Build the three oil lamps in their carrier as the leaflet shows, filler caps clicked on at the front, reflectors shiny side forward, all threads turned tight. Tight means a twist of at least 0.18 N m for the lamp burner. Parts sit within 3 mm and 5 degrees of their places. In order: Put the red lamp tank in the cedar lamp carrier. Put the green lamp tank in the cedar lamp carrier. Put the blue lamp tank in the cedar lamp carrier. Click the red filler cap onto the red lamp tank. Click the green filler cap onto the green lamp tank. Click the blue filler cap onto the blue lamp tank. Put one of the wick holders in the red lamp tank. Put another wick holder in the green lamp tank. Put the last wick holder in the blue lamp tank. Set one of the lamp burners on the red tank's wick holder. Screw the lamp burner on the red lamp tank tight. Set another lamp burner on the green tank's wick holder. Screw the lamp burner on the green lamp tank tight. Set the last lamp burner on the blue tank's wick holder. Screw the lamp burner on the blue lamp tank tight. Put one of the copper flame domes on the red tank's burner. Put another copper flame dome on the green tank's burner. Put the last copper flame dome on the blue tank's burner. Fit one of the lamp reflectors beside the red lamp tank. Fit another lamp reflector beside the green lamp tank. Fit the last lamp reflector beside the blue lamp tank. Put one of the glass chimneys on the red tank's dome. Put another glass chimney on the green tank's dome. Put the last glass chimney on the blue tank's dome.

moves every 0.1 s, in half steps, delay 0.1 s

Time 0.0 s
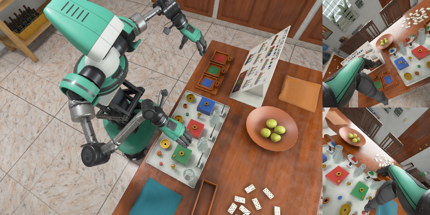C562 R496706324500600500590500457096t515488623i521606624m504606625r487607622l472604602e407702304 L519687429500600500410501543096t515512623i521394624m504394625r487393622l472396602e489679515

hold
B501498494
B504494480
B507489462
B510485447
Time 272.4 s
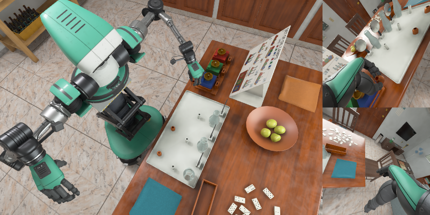C562 R404663274500600500552500415096t515488623i521606624m504606625r487607622l472604602e337679299 L526745424500600500445500583018t515474625i524440625m507441626r490458556l478458551e471687516

L560482597500484500500e464504513
L563482593502484499500e476508508
L566482591502484499500e489504505
Re498498501 L570482589500484500500e500502500
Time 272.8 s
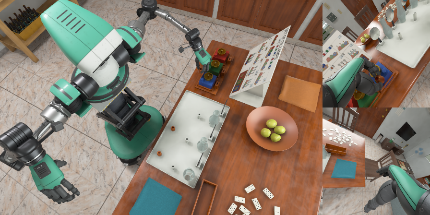C562 R404663274500600500552500415096t515488623i521606624m504606625r487607622l472604602e337679299 L539742443500600500436500577018t515474625i524440625m507441626r490457556l478458551e463688520

L573480586500484500500e510502496
L574484584503484501500
L579478580502484499500
L579482580502484499500
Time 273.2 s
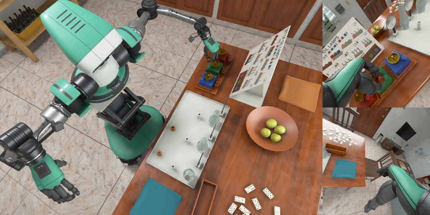C562 R404663274500600500552500415096t515488623i521606624m504606625r487607622l472604602e337680299 L554738461500600500427500569018t515474625i524440625m507441626r490457556l478458551e465688519

L579484580502484499500
L573494575502484499500
L565506566502486499500
L544522543
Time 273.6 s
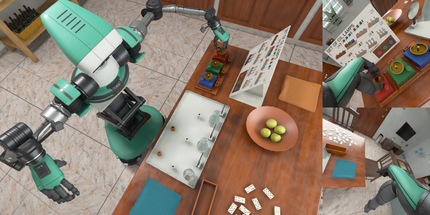C562 R404663274500600500552500415096t515488623i521606624m504606625r487607622l472604602e337679299 L571735478499600500419500559018t515474625i524440625m507441626r490457556l478458551e474687515

L520530521501496497500
L504522507
hold
hold
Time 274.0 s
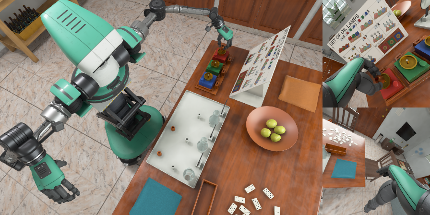C562 R404663274500600500552500415096t515488623i521606624m504606625r487607622l472604602e337679299 L576740482500600500418500557018t515474625i524440625m507441626r490457556l478458551e476687514

hold
Li499504499m499508496l500500499
L500500500
hold
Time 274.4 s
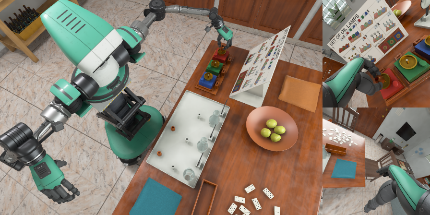C562 R404663274500600500552500415096t515488623i521606624m504606625r487607622l472604602e337679299 L576740482501600500418500557018t515474625i524440625m506441626r490457556l478458551e475687514

hold
L501506497503500501500
L502512496504500500500
L502516496504500500500
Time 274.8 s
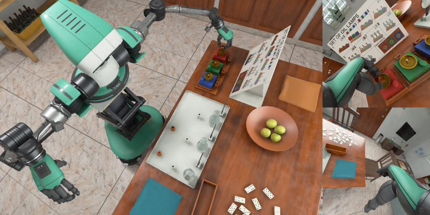C562 R404663274500600500552500415096t515488623i521606624m504606625r487607622l472604602e337679299 L576741482500600501418500557018t515474625i524440626m506441625r490457556l478458551e476687514

L502514499
L500514500
L498516501
L498516501
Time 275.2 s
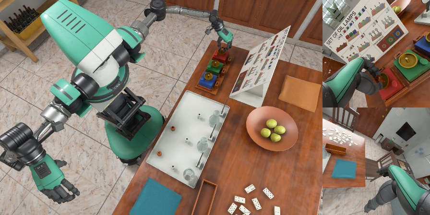C562 R404663274500600500552500415096t515488623i521606624m504606625r487607622l472604602e337679299 L576744482501600503418499557018t515474625i524440626m506441625r490457556l478458551e476687514

L500516500
L500512500
L500510500
hold
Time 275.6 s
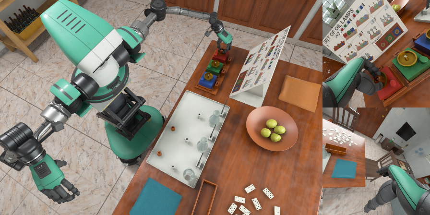C562 R404663274500600500552500415096t515488623i521606624m504606625r487607622l472604602e337679299 L576747482501600503418499557018t515474625i524440626m506441625r490457556l478458551e477687514

hold
Lt499491498i500503499m500506497
L500500500t500497499i500501499m500502499
L500498500t500501500i500499500m500499500
L499492498t500501500i500499500m500499500
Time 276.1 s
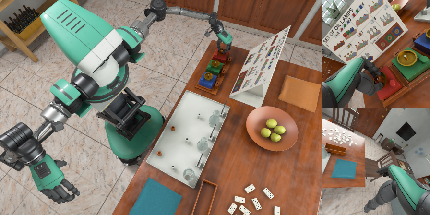C562 R404663274500600500552500415096t515488623i521606624m504606625r487607622l472604602e337679299 L576747482501600503418499557019t515475624i524440625m506440625r490457556l478458551e477687513

L498478497t500502500i500498500m500498500e495506503
L493466488t500502500i500497500m500498500
L476466461500502500500t500505500i500493500m500493500r500501501l500501501
L457476435500504500500t500509500i500487500m500487500r500502504
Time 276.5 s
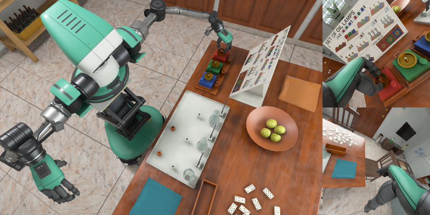C562 R404663274500600500552500415096t515488623i521606624m504606625r487607622l472604602e337679299 L576743481501600502418499557024t515477625i524438625m506438625r490457556l478458551e476688514

L442488416500504500500t500510500i500486500m500485500r500501503l501502505
L439496406500504500500t500505500r500501507l501501504
L437502403498506501500t500501500r500501505l501501506e485500507
L437504403t500499500r500501505e492504503
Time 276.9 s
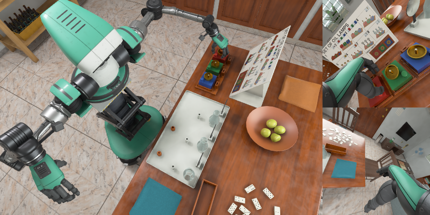C562 R404663274500600500552500415096t515488623i521606624m504606625r487607622l472604602e337679299 L563740463501600503420499559049t515486625i524422626m506422625r490459562l478460555e470687517

Re498498501 L437506403498504501500l501501504
L434508402499506503500r500500502l500500502e506498499
L436502401498506501500l500500501e515500493
L435506404498506501500
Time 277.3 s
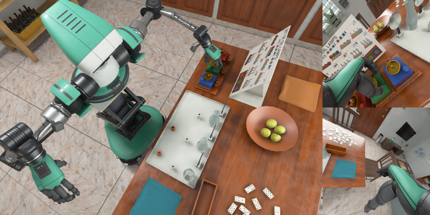C562 R404663274500600500552500415096t515488623i521606624m504606625r487607622l472604602e336679299 L552741446501600502421499562048t515485625i524422625m506422625r490460566l479461559e470686517

L437506403
L438502402498504501500
L437506403498506501500
L435506404
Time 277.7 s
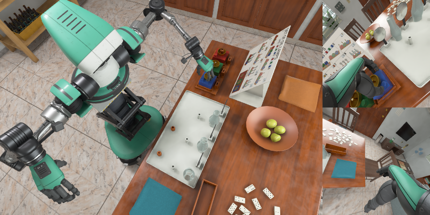C562 R404663274500600500552500415096t515488623i521606624m504606625r487607622l472604602e337680299 L536743424501600502424499564048t515485625i524422625m506422625r490460566l479461560e478686512

L435504404500504500500
L436504401500506500500
L436506401
L437506403498504501500e571506429
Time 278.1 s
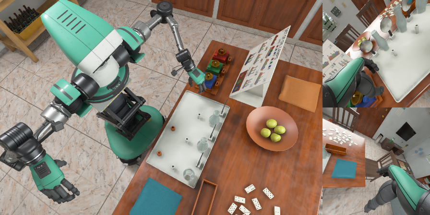C562 R404663274500600500552500415096t515488623i521606624m504606625r487607622l472604602e337680299 L523744404501600502426499567048t515485625i524422625m506422625r490460566l479461560e492688502

L437504403498504501500e571500418
L435502404498506501500
L435506404500506500500
L437506403500506500500
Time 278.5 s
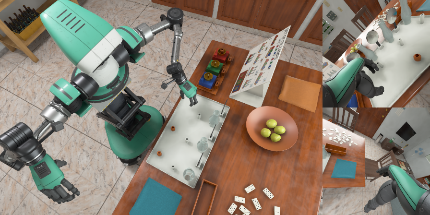C562 R404663274500600500552500415096t515488623i521606624m504606625r487607622l472604602e336679299 L511745387500600501428499569048t515485625i524422625m506422625r490460566l479461560e502688488

L437508403e547508383
L436512405497504499500e534510382
L440526412497504499500e522512385
L448542424500504500500e512524398
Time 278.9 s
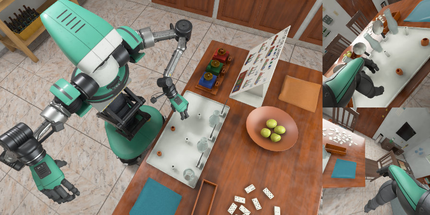C562 R404663274500600500552500415096t515488623i521606624m504606625r487607622l472604602e336679299 L496747365500600500430500572048t515485625i524422625m506422625r490460566l479461560e512691458

L466548450e504528434
L483548477498502501500e498526471
L498532497
hold
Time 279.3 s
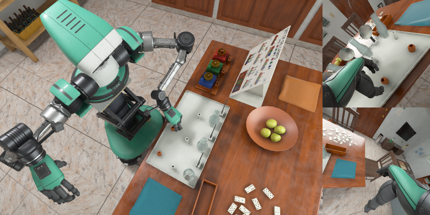C562 R404663274500600500552500415096t515488623i521606624m504606625r487607622l472604602e336679299 L490757356499600501432499573048t515485625i524422625m506422625r490460566l479461560e512696449

L501500502499500498500
hold
hold
hold
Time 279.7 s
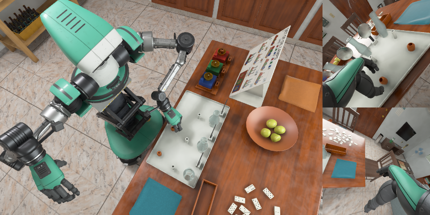C562 R404663274500600500552500415096t515488623i521606624m504606625r487607622l472604602e336679299 L490757356500600500432500573048t515485625i524422625m506422625r490460566l479461560e512696449

hold
L500510500t500494500i500505500m500505500
L498524501
L498532501i500505500m500505500
L498530501t500495500i500506500m500505500
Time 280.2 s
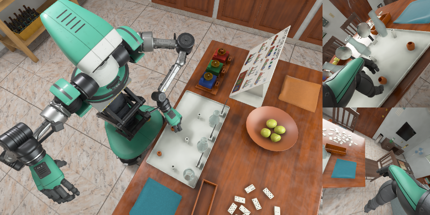C562 R404663274500600500552500415096t515488623i521606624m504606625r487607622l472604602e336679299 L490760356500600500432500573041t515481625i524425626m506425625r490460566l479461560e512697449

L500520500t500495500i500505500m500505500
L500512500i500506500m500505500
Lt500495500i500506500m500505500
Lt500495500i500506500m500505500
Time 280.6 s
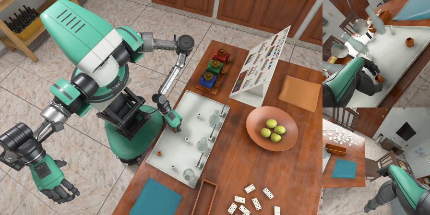C562 R404663274500600500552500415096t515488623i521606624m504606625r487607622l472604602e336679299 L490764356500600500432500573028t515475625i524433626m506432625r490460566l479461560e512700449

Lt500495500i500506500m500505500
Lt500495500i500506500m500505500
Lt500500499i500501500m500506500
Lt500495499i499502499m500502499
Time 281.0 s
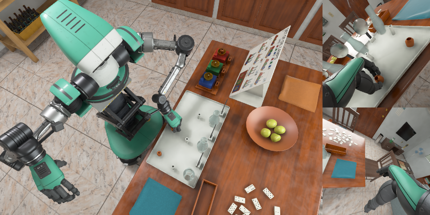C562 R404663274500600500552500415096t515488623i521606624m504606625r487607622l472604602e336679299 L490764356500600500432500573020t515472625i524438626m506437626r490460566l479461560e512700449

Lt501490497i499504498m500503498r500500497l500500498
Lt501488497m500502498l501500497
Lt501491498r500500497
Lt500493498r500500497l501499497
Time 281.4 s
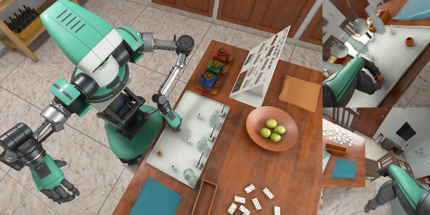C562 R404663274500600500552500415096t515488623i521606624m504606625r487607622l472604602e336679299 L490765356500600500432500573018t515471624i524438625m506437626r490460564l479461557e512700449

Lr500500497
L500496500r500500497l500500498
L500490500t501492498r500500497l500500498
L503474505l500500498
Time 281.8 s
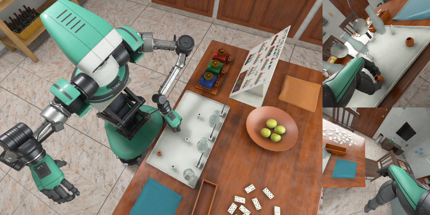C562 R404663274500600500552500415096t515488623i521606624m504606625r487607622l472604602e336679299 L490764356500600500432500573018t515471624i524438625m506437625r490460561l479460555e512700449

L510460515500498500500m500504498r500499498l500499498
L527450540500496500500t501491498e501468551
L545448564500494500500r499499498l500499499e496462580
L556456583501492502500i499505499l500499499
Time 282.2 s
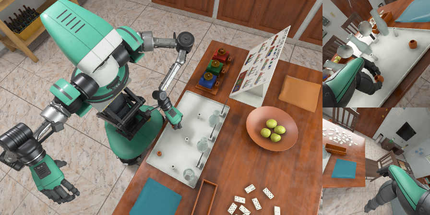C562 R404663274500600500552500415096t515488623i521606624m504606625r487607622l472604602e336679299 L494756361500600500430500572018t515471624i524438625m506437625r490459558l479459552e512694459

L559468590501492502500t501490498r500499499l500499499
L563476593500490500500
L563480593500490500500m500505498r500498499
L563480593500490500500i499506498
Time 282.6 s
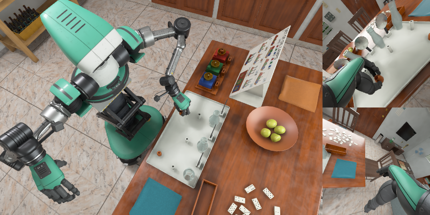C562 R404663274500600500552500415096t515488623i521606624m504606625r487607622l472604602e336679299 L506750379500600499426500567018t515470624i524438626m506437625r490458557l478458551e505690482

L563480593500492500500
L563480593502490499500
L563480593503490501500
L562480591501490502500
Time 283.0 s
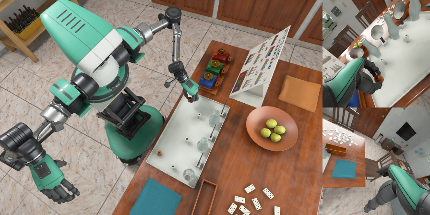C562 R404663274500600500552500415096t515488623i521606624m504606625r487607622l472604602e336679299 L518746396500600499422500563018t515471625i524439625m506437625r490457556l478458551e496688497

L563480593500492500500
L563480593500490500500e439496550
L563480593502490499500e446502538
L563480590500490500500e451504531
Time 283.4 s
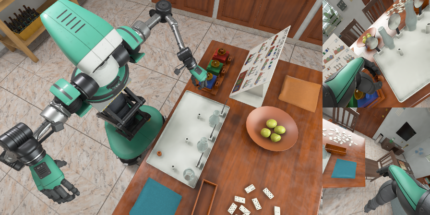C562 R404663274500600500552500415096t515488623i521606624m504606625r487607622l472604602e336679299 L531742414500600500418500558018t515471625i524439625m506437625r490457556l478458551e483687509

L565478592500492500500e458502524
L563480593502490499500
L563480593502490499500
L563482593500490500500
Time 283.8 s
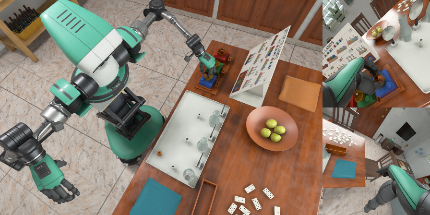C562 R404663274500600500552500415096t515488623i521606624m504606625r487607622l472604602e336679299 L544738433500600500415500552018t515471625i524439625m506437625r490457556l478458551e474687515

L562484591500490500500
L559494586502492499500
L551504577502492499500e497506502
L534518550
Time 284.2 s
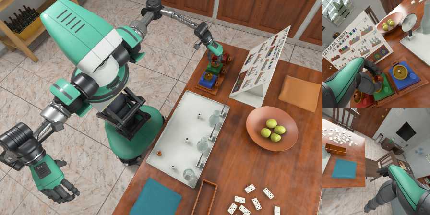C562 R404663274500600500552500415096t515488623i521606624m504606625r487607622l472604602e336679299 L557735451500600500411500546018t515471625i524439625m506437625r490457556l478458551e471686516

L515526524
L501524506
hold
hold
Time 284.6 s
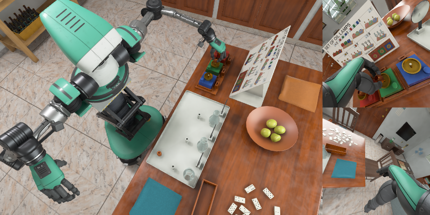C562 R404663274500600500552500415096t515488623i521606624m504606625r487607622l472604602e336679300 L562740458500600500410500544018t515471625i524439625m506437625r490457556l478458551e471687517

L500500500
hold
hold
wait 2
L500504500498500501500
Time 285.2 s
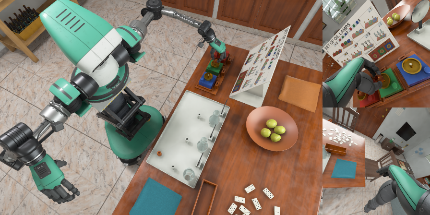C562 R404663274500600500552500415096t515488623i521606624m504606625r487607622l472604602e336679300 L562740458500600500410500544018t515471625i524439625m506437625r490457556l478458551e471687517

L500510500497500502500
L500514500m500504499
L500514500498500501500
L500514500
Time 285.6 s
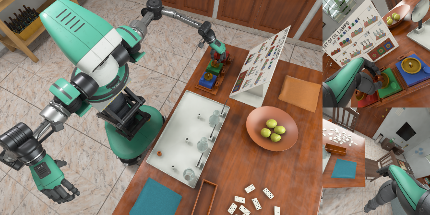C562 R404663274500600500552500415096t515488623i521606624m504606625r487607622l472604602e336679300 L562742458499600499410500544018t515471625i524439625m506437625r490457556l478458551e471687516

L500516500
L499516498
L499514498
L500512500
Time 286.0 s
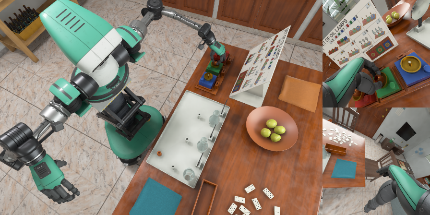C562 R404663274500600500552500415096t515488623i521606624m504606625r487607622l472604602e336679300 L562746458499600499410499544018t515471625i524439625m506437625r490457556l478458551e472687516

L500510500
L500506500
hold
hold
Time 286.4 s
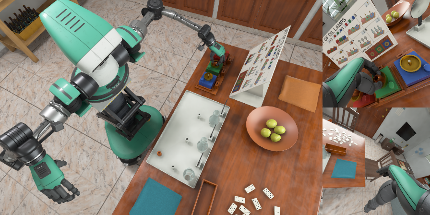C562 R404663274500600500552500415096t515488623i521606624m504606625r487607622l472604602e336679300 L562747458499600498410500544018t515471625i524439625m506437625r490457556l478458551e472687516

Lt500495498i499503499m500502499
L500498500t500501500i500501500m500501500
L500496500i500499500m500499500
L500492500t500501500i500498500m500498500
L498480497t500501500i500497500m500497500
L493468488t500502500i500497500m500497500
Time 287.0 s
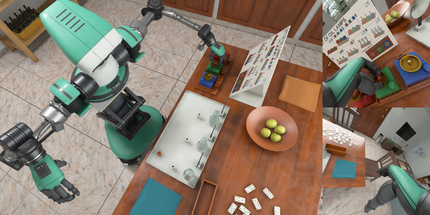C562 R404663274500600500552500415096t515488623i521606624m504606625r487607622l472604602e336679300 L562746458499600499410499544022t515473625i524437625m506435625r490457556l478458551e472687516

L474466462500504500500t500507500i500491500m500492500r500502503l500502502
L457476435500508500500t500512500i500486500m500488500r500503504l500501503e500502500
L443490413501508502500t500510500i499488500r500502506l501502506e510504494
Re503502498 L440498403500508500500e516504492
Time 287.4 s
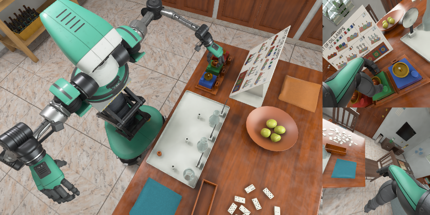C562 R404663274500600500552500415096t515488623i521606624m504606625r487607622l472604602e336679299 L554740446499600499412500548045t515483625i524423626m506424625r490460560l478460555e472687516

L437506400500510500500l500500503
L438504402500510500500r500500502l500500502
L435510404500510500500r500500502l500500502
L436506401500510500500r500500502
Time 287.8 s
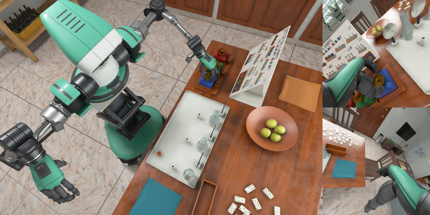C562 R404663274500600500552500415096t515488623i521606624m504606625r487607622l472604602e336679299 L541742426499600499415500553048t515485625i524421626m506422625r490460564l478460558e478687513

L437508400500510500500t500499500r500500502
L438508402498510501500
L437508403498510501500
L437506403500510500500
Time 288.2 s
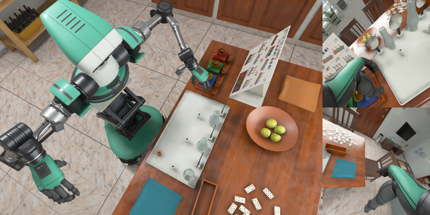C562 R404663274500600500552500415096t515488623i521606624m504606625r487607622l472604602e336679299 L528743406499600499419500559048t515485625i523421626m506422625r490460566l478460559e489687504

L436506401500510500500
L437506400500510500500e568504420
L436508401500510500500e565500412
L437506403499510498500e559500402
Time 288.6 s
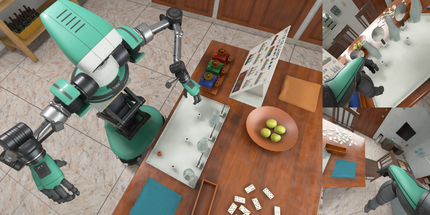C562 R404663274500600500552500415096t515488623i521606624m504606625r487607622l472604602e336679299 L516745389499600500423499564048t515484625i523421626m506422625r490460566l478460559e499688493

L437508403500508500500e553508396
L438506402500508500500e545506387
L437508403500510500500e535506386
L437508403499510498500e523508382
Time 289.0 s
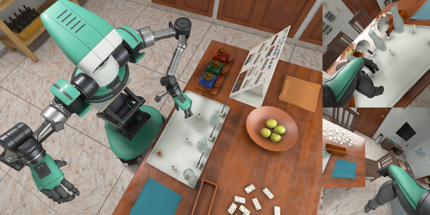C562 R404663274500600500552500415096t515488623i521606624m504606625r487607622l472604602e337679299 L501747366499600500428499569048t515484625i523421626m506422625r490460566l478460559e511689464

L436506401499510498500e513510381
L436506401500510500500e504510382
L437506403500510500500e494510386
L437508403498510501500e485510389
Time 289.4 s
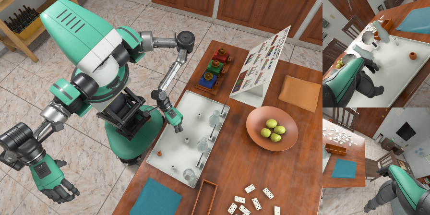C562 R404663274500600500552500415096t515488623i521606624m504606625r487607622l472604602e336679299 L487748347499600501433499574048t515484625i523421626m506422625r490460566l478460559e512691440

L437508403497510499500e475510393
L438510404499508498500e467510395
L441516410499508498500e461514404
L446526418497508499500e461518418
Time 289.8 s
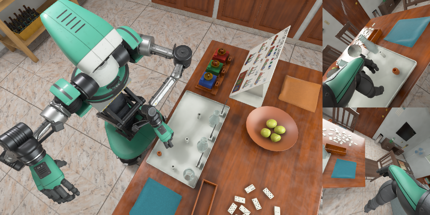C562 R404663274500600500552500415096t515488623i521606624m504606625r487607622l472604602e336679299 L476750329500600501437499578048t515484625i523421626m506422625r490460566l478460559e507693423

L466534446497506499500e470520448
L484538475e482520476
L497526495
L500510500
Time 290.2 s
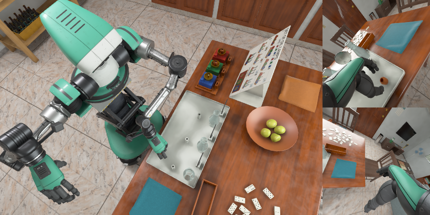C562 R404663274500600500552500415096t515488623i521606624m504606625r487607622l472604602e336679299 L469757319500600500440500580048t515484625i523421626m506422625r490460566l478460559e500697411

hold
hold
hold
hold
hold
